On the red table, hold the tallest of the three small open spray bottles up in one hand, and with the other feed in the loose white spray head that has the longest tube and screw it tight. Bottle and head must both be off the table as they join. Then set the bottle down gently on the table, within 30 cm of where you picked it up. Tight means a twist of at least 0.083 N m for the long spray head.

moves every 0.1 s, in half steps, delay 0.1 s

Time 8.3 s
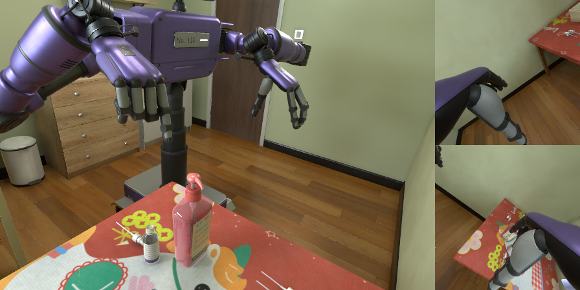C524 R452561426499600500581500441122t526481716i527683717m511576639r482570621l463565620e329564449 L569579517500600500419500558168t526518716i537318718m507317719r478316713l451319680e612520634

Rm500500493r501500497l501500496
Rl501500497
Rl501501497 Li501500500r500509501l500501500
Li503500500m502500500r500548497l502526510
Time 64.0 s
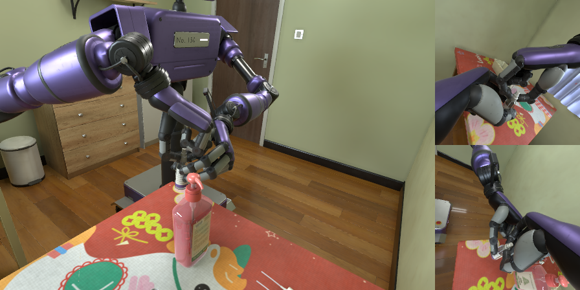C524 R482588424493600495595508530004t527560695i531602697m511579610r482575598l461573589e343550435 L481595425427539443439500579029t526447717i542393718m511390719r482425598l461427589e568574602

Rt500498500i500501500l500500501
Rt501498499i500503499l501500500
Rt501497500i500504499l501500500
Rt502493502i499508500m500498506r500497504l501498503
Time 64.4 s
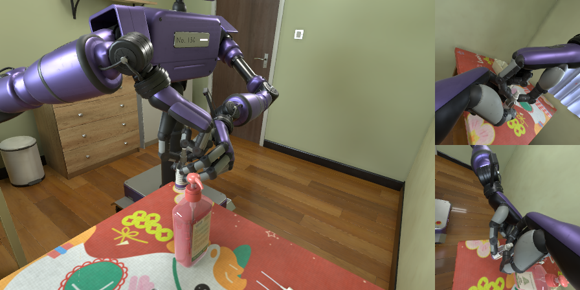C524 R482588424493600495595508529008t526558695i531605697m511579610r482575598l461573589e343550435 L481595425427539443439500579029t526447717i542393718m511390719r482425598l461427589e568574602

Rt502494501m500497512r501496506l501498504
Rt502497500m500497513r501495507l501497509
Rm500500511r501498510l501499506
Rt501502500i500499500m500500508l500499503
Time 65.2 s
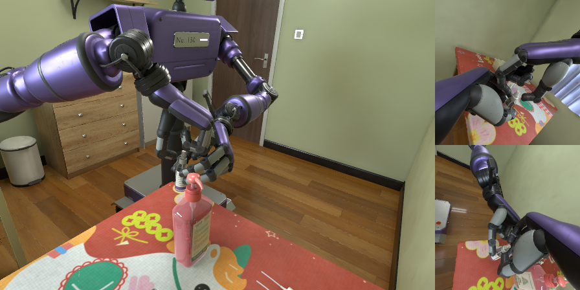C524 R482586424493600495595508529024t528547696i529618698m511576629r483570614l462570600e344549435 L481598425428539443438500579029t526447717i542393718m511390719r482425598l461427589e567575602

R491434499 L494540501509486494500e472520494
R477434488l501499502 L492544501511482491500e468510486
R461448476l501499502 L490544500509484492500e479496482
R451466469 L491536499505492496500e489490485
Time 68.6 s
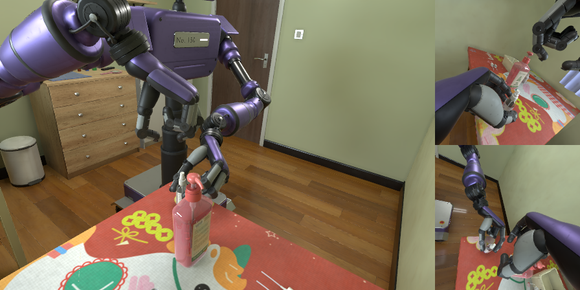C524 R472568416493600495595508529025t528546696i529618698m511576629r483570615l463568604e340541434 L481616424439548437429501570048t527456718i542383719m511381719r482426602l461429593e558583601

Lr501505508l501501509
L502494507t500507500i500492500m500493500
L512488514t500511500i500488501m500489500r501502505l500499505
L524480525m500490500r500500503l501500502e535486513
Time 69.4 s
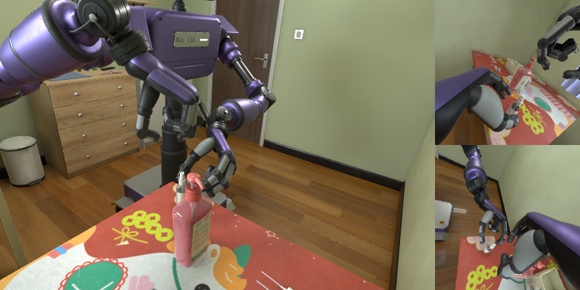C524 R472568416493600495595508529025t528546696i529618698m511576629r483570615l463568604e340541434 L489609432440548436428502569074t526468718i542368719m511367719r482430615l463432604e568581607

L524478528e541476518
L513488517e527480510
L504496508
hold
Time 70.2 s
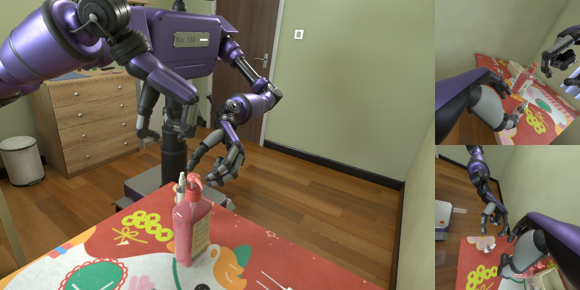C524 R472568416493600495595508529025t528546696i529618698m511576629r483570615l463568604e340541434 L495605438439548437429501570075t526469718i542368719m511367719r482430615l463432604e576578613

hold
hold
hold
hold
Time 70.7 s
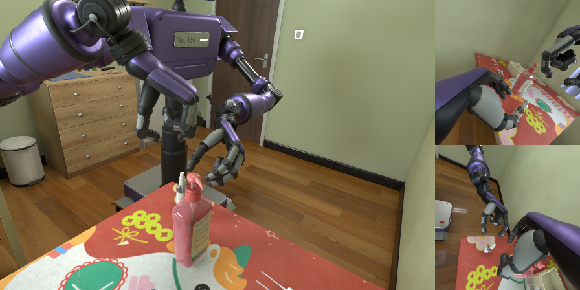C524 R472568416493600495595508529025t528546696i529618698m511576629r483570615l463568604e340541434 L495605438439548437429501570075t526469718i542368719m511367719r482430615l463432604e576578613

done
